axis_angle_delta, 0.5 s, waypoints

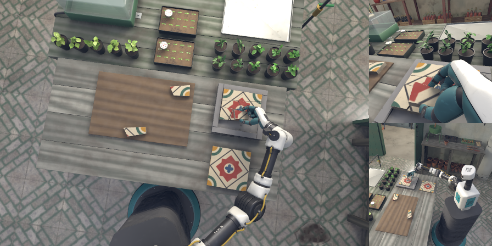R 492 -633 912, 31 66 -69, 91 -42 0, 22, tips 15 21 124, 15 71 125, 6 45 63, -10 43 56, -22 42 51. Base. Camera 434 -313 2042, 10 -3 -99, -32 -95 0

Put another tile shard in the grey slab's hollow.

position: -0.1 0.0 0.1; gripper: 0.6; thumb: 0.2 1.8 -0.4; index: 0.3 -1.9 -0.5; middle: 0.0 0.0 0.0; ring: 0.0 0.0 0.0; little: 0.1 -0.1 0.1
base: -2.7 -5.3 0.0
